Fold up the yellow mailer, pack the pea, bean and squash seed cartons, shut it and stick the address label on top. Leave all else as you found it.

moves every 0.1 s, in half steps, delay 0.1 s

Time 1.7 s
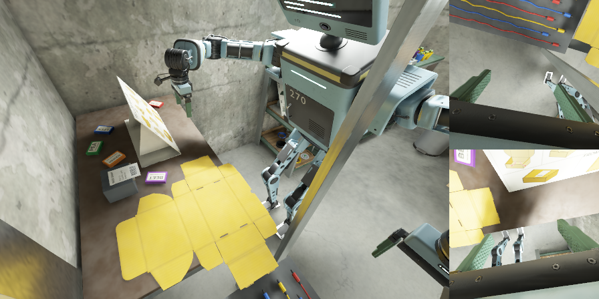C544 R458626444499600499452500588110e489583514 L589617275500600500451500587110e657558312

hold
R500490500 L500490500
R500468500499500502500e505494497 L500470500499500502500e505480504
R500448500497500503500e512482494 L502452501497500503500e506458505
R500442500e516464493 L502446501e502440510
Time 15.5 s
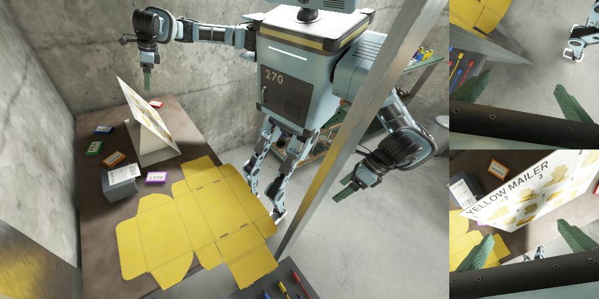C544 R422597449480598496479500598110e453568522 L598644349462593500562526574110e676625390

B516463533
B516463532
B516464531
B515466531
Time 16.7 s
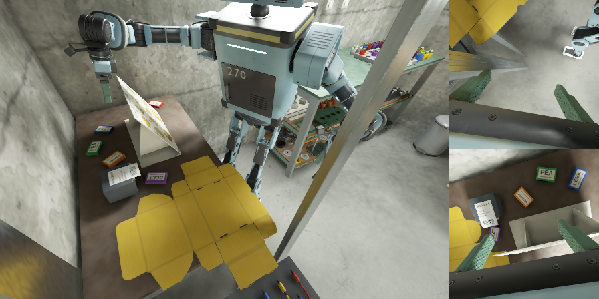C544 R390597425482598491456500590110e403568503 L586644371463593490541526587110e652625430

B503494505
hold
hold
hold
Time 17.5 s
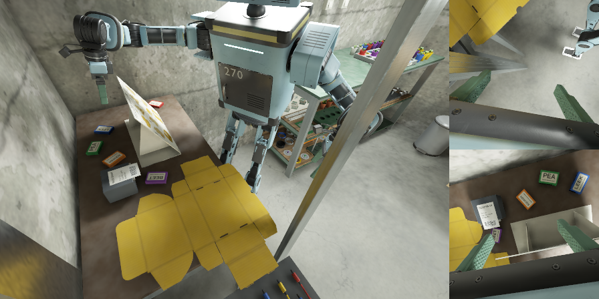C544 R388597423482598490454500589110e399568501 L585644373464593490540526588110e650625433

R586500453501480506471 L433508477500500500484
R606502442501476506500 L419510470
R607502441501476506460e519494435 L417508471500500500472e462506420
R604502443501476506466e522476436 L416508474e451512425
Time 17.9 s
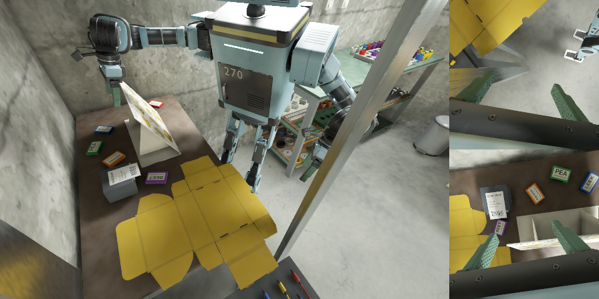C544 R404597414480597488443498582086e401568493 L572646369464593490540525588094e647624421

R605502445500476504460e527472433 L414508475500498500483e445516430
R606512448500476504466e531488432 L416508474e437518438
R605524451501474506465e534500430 L415508472499500503483e430522446
R602540459501474506500 L415508472499500503500e424524453
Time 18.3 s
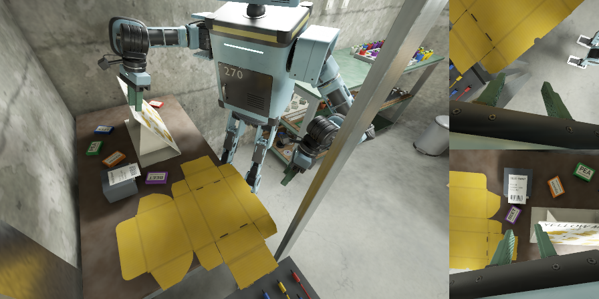C544 R427599402477596485430495571029e407564478 L554648363464593490539525588063e634627405

R601552466501476506486 L416510474500498500482e420522457
R598556469500476504500 L416508474e418518462
R594564471500476504500 L415508472501500502482
R586572477500476504500 L415508472
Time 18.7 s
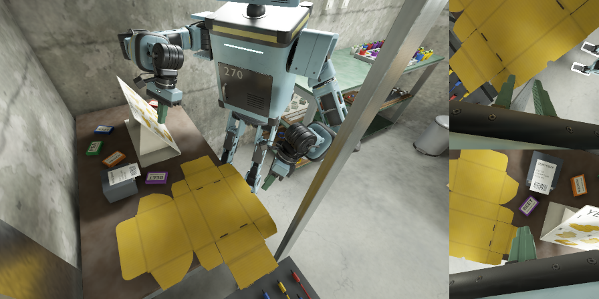C544 R449609394476595481418490556000e415568464 L536650357464593489539525589031e617632395

R575576482501476506500 L421508476498500501483
R559582489501476506500 L450504487
R545586498500478504500
R532586503499480503500e512540492
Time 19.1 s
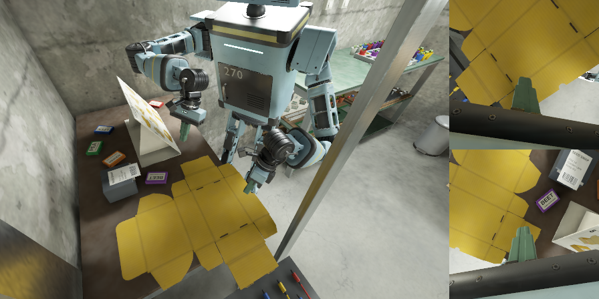C544 R465626389475594478410486541000e423576455 L520651353464593490539525588000e602633390

R524586505500482504500e511536495 L502500499
R518586505500482504500e512540497
R517580503502484504500e511538500
R510550502501490502500
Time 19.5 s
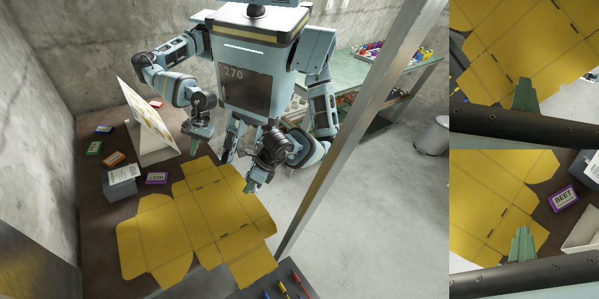C544 R471645390475593474406482528000e426585453 L520651352464593489539526588000e602633390

R504516500
hold
hold
R493528490506476499500 L491528504500524496500
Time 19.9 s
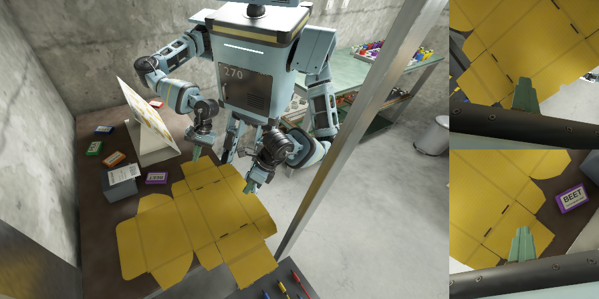C544 R472651390475593473405481523000e427588453 L520651352464593489539526588000e602633390

R488554479511450500500 L482558508500548489500
R485566476513442499500 L480570509498558486500
R487564475513442499500 L480566509499560487500
R490566478513442499500e509514496 L483568510499558487500
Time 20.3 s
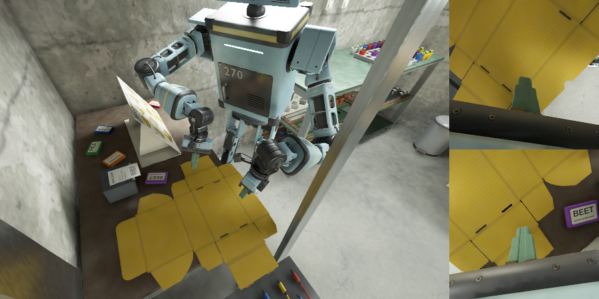C544 R470661387483595474402481494000e427591454 L517661354468595498564523573000e600632388

R491566480511448500500 L484568509498552490500
R492554486507466501500 L490554507499532494500
R498540495503486501500 L496540502498514496500
R500530500500496500500 L500532500
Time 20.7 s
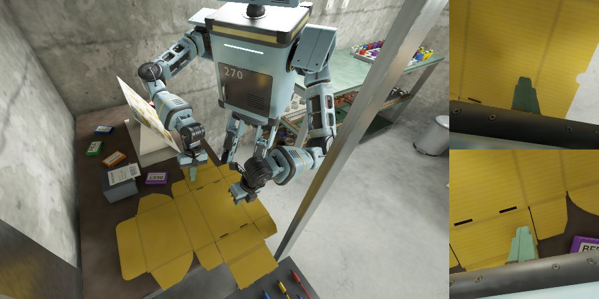C544 R468675382492597477411483458000e429595453 L514675356476597508587518545000e595631386

R501526502 L501528502500500500500
R500514500 L501516502
hold
hold
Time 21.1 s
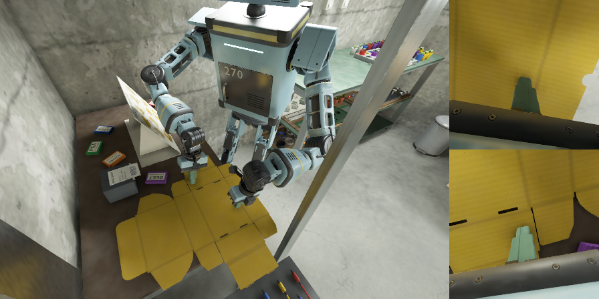C544 R468678382492597477412483457000e431597453 L514679356477597507588518543000e594632387

R501514502 L502512499
R499514503500500500500 L503512501
R499514512500496500500 L505512515502494499500
R498514521502492499500 L508512532502490499500
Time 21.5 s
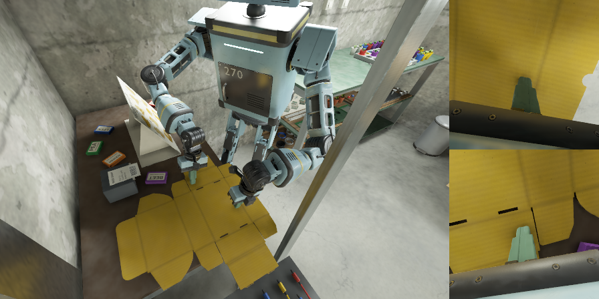C544 R468678382492597476412482456000e430597453 L514679356477597507588518544000e595632387

R497514532502488499500 L512514552502488499500e522522530
R496514539502486499500 L513514564504486498500e525526537
R496514541503486501500 L511514569504484498500
R496514539503486501500 L510514568504484498500
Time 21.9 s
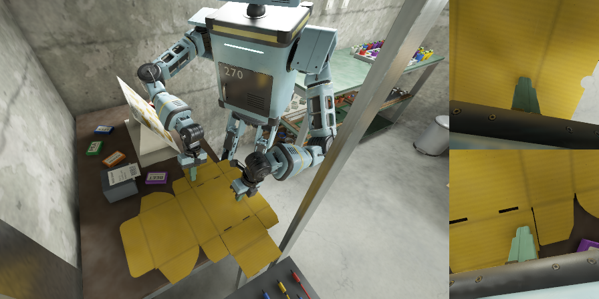C544 R468678388495597475416482448000e427597457 L516679365476597504583519552000e599635392

R498514536503488501500 L510514561505488498500
R498514529504490498500 L509514551505490498500
R498514521504494498500 L506514532
R499514512 L502514519
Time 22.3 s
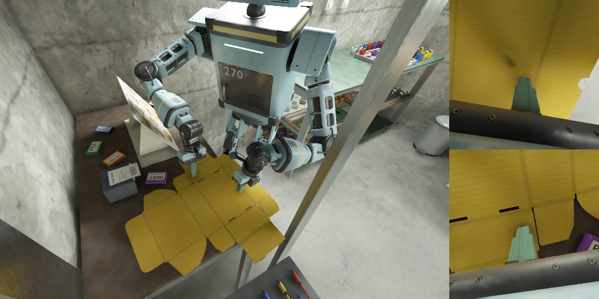C544 R468678393497597475421482441000e423596460 L518679375476597501578519559000e603638397

hold
hold
R503486501e498486495 L502490510
R509462490503500497510e500474489 L508468514504500498500
R528462450501500487507e520486476 L533466520500500491500
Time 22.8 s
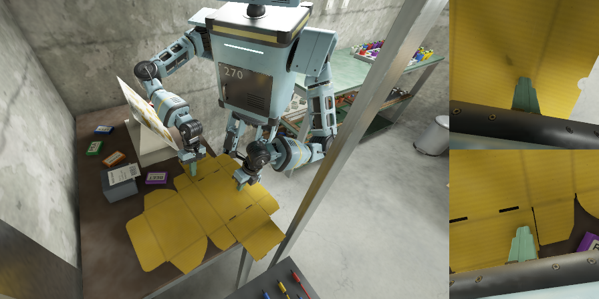C544 R468678394497597476421483441000e422595460 L518679376477597503579517559000e603638397

R548484417498502477531e545508463 L561482534499500483500
R559506406499502472500 L579502546498502477500
R554508410498502475540 L581508545498504477500
R534520443499502483540 L571516541497504479500
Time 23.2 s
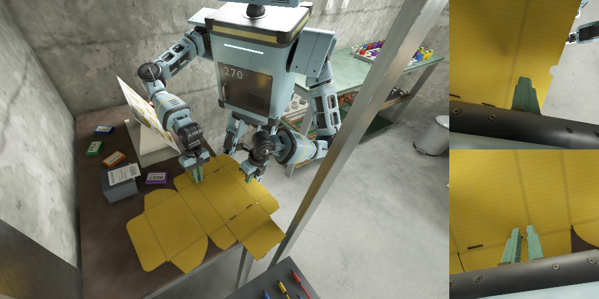C544 R476673378511596475419494442019e430596453 L529674383487599501580510559000e610636398

R514530476499502494536 L557524534498502481500
R504532494499500498500 L532532518
R500530500 L510534507500500496500
R501520502 L500524500
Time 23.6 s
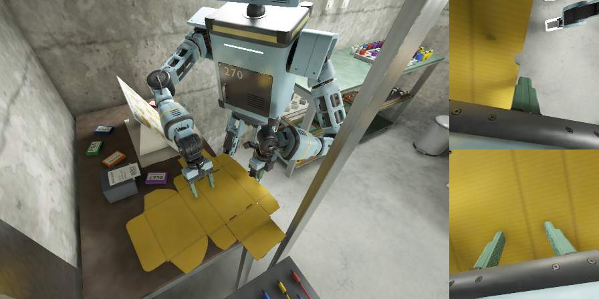C544 R481678370518595475418500442070e438601449 L541678389499600500582501557000e617635400

hold
hold
hold
hold
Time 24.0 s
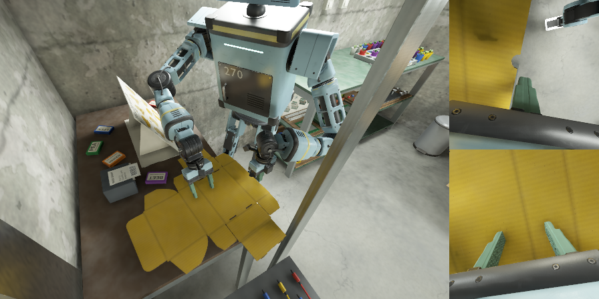C544 R481678370518595474418499442069e438601450 L541681390500600500582500557000e617635401

hold
L498500496
hold
L498500496
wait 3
R500524504 L488500492500498500500
R498528505 L479498487
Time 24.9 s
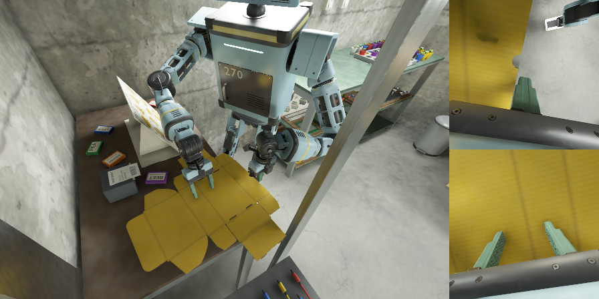C544 R481678370518595474418499442069e438601449 L541681389500600500582500557000e617635401

L484498489500498500500
R499528507 L487496490
L490492491
L488486492
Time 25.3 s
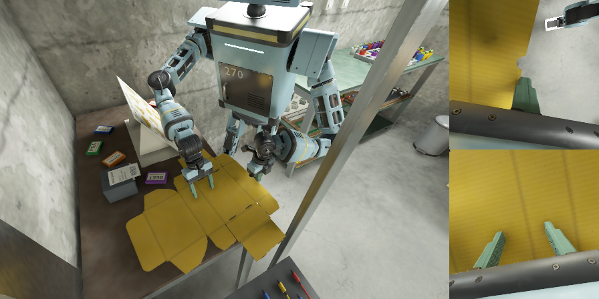C544 R481678370518595473418499442069e438602450 L540681388501600500581499558000e614636400

L488480492
L488478492
L488486492
hold
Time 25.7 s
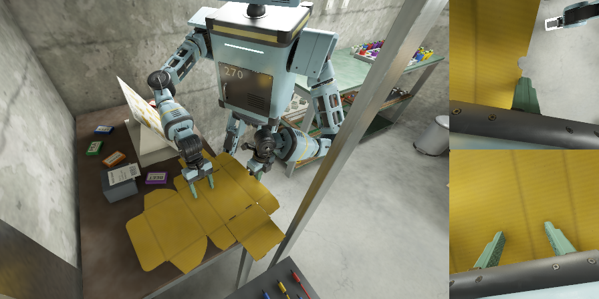C544 R481678370518595473418499442069e437602450 L539678388501600500581499558000e614636399

L491496495
hold
hold
L485484491
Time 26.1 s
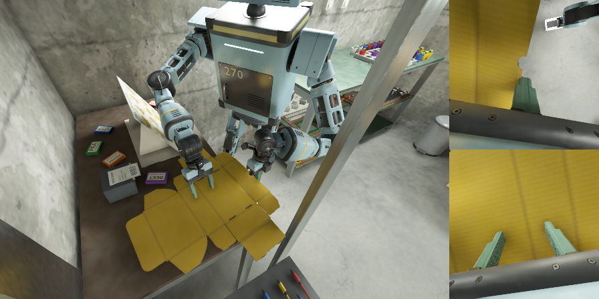C544 R481678370518595473418499442069e437602450 L539677388501600500581499558000e614636399

L482470488e490484472
L476462485500500504500e488474459
L472460482502500505500e486472458
L466462478506498508500e484470459
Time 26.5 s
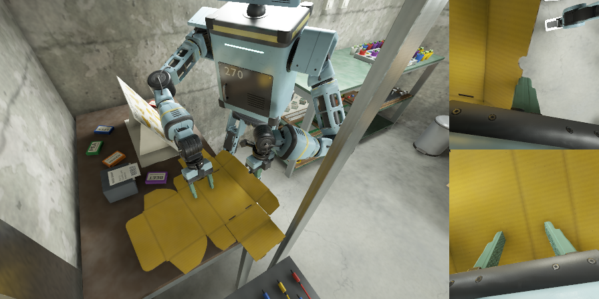C544 R481678370518595473418499443069e437602450 L537671386501600501582499558000e612633394

L462466473509498509500e484470459
L458470470509498511500e481470462
L455476468509498511500e478474466
L451486463511500510500e472484475
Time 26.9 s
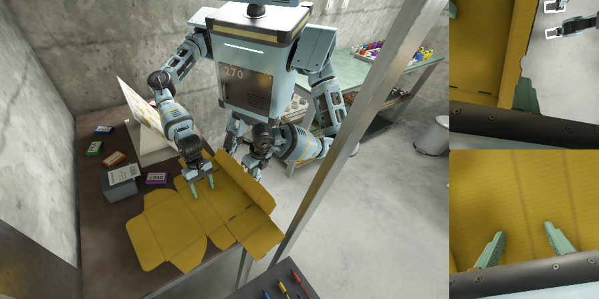C544 R481678370518595473418499443069e437602450 L530664382496600508581499558000e608626385

L448494462511500510500
L447504460511498510500
L449514459508498508500
L455524463504500505500
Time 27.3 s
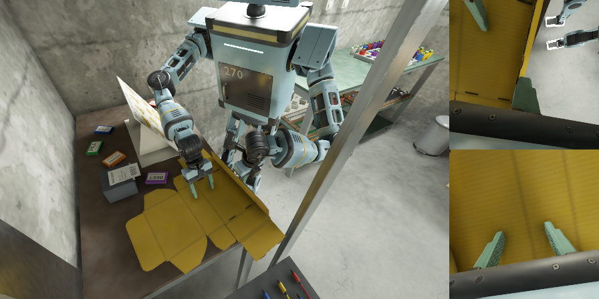C544 R481678370518595473418499443069e437602450 L519663374489598517581499558000e601624381

L462534469
L471540474
L481536482
L499506494496498500500
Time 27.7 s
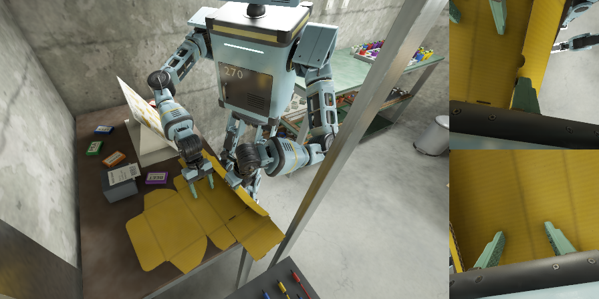C544 R481678370518595473418499443069e438602450 L513669370488598518582499558000e593625381

L515478504
L534458513491500504500
L549448516487500510500
L565458513482500513500
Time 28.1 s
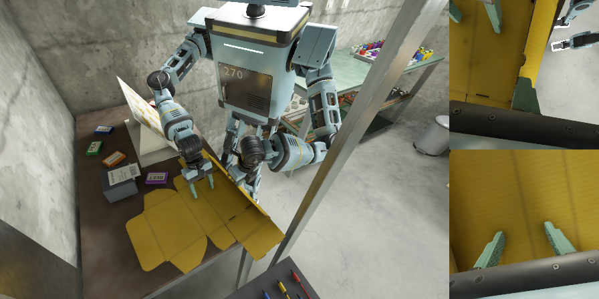C544 R481678370518595473418499443069e437602450 L517663372486598513581504558000e597625381

L576474508479498512500
L582490503479498512500
L585502495478496510500
L578514487482488504500
